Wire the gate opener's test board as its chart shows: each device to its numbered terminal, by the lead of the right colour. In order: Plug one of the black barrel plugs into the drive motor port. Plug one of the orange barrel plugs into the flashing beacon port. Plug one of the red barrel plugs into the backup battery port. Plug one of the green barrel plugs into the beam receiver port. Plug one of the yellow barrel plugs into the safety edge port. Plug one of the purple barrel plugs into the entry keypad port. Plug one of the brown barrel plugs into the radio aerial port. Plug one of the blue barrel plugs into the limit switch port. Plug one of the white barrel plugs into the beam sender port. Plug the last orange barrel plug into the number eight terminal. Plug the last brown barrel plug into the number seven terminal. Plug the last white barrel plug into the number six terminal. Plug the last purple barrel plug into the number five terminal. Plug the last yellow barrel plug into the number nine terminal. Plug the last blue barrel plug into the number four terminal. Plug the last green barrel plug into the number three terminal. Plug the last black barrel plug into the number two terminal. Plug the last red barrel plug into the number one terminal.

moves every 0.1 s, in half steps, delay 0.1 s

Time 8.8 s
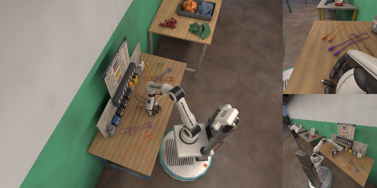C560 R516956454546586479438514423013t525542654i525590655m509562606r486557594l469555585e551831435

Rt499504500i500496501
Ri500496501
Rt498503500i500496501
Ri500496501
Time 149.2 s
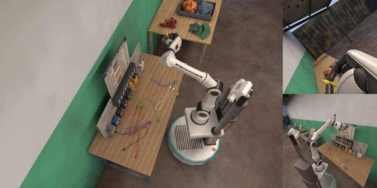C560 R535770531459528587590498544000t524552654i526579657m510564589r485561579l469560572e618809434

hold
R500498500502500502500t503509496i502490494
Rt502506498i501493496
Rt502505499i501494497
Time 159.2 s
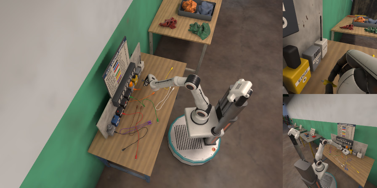C560 R484938534451586516530499595000t525551655i526579657m510564589r485561579l469560572e580820454

R473520511
R487506505
Rt501510496i502490494
Rt501508497i502491495
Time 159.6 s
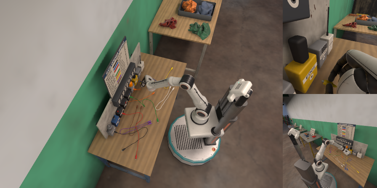C560 R478945536452586515530500595000t525551655i526579657m510564589r485561579l469560572e572825457

Rt500505498i501494497r500501499
hold
hold
Rt501505498
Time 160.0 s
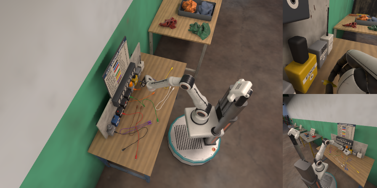C560 R478945536452586515530500595000t524551655i526579657m510564589r486561579l469560572e573825457

R502498500
hold
hold
hold
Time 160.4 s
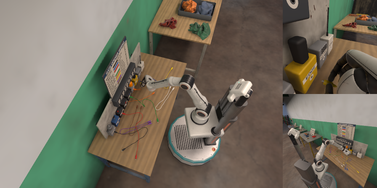C560 R478945536452586515530500595000t524551655i526579657m510564589r486561579l469560572e573825457

R501498496519502487500
R501496494539506477500
R495496493547508477500t501506498i502493496
R493498495543508480500t501507497i502492495
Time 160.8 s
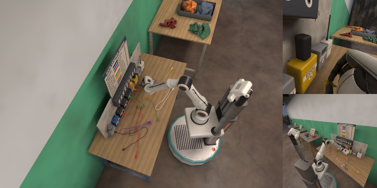C560 R478945536462587532531480593000t524551655i526579657m510564589r486561579l469560572e569827455

R486500499527504487500t501508496i502491494
R478500506511502496500t501510496i501490494
R475498511t501509497i501491495
R474498509t501505498i501494497
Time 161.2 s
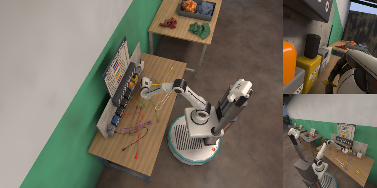C560 R475944538470583547531462587000t525551655i526579657m510564589r486561579l469560572e559834454

R478498506
R485498505
R489496504
R491496504
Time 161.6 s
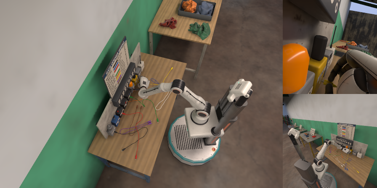C560 R470945540470583547531462587000t525551655i526579657m510564589r486561579l469560572e557837455

R496498501
Rt501506498
Rt501507497i501492495
Rt502508497i502491495
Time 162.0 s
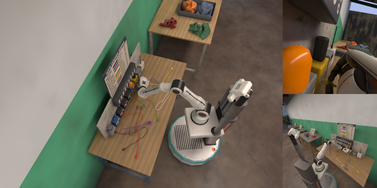C560 R469944540470583547531462587000t524551655i526579657m510564589r486561579l469560572e556837455

Rt502509496i502490494
Rt502511496i502489494
R498496500t502516493i503485491m500500501r500500501
R496496499t502517492i503484490
R492496500t503517492i504483490
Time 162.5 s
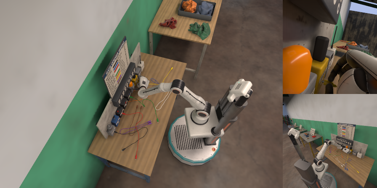C560 R469944540470583547531462587000t524551655i526579657m510564589r486561579l469560572e556837455

R487496504r500500499
R485496505
R483496505
R483496505
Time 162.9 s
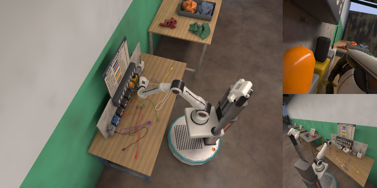C560 R468944540470583547531462587000t522552655i526579657m510564590r486561579l469560572e555838455

R485496505
R489496504
R487496504
hold
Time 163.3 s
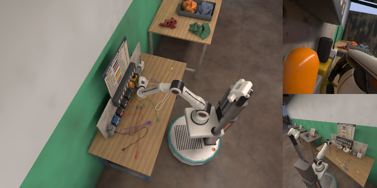C560 R467944541470583547532462587000t521552655i526579657m510564590r486561579l469560572e554839455

R489496502
R494496501
R500496500
R502496498
R504496499
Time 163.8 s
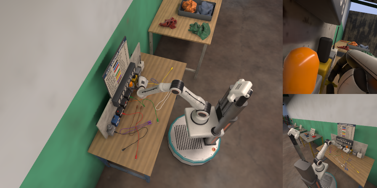C560 R467944541470583547531462587000t522552655i526579657m510564590r486561579l469560572e555839455

R504496499
Rt504514493i503486492m500500499
Rt503510495i502490494m500500498r499501499l500500499
Rt502508496i501492495m500500499
R502496498i501492496
R502496498t501504498i501496498l501500500
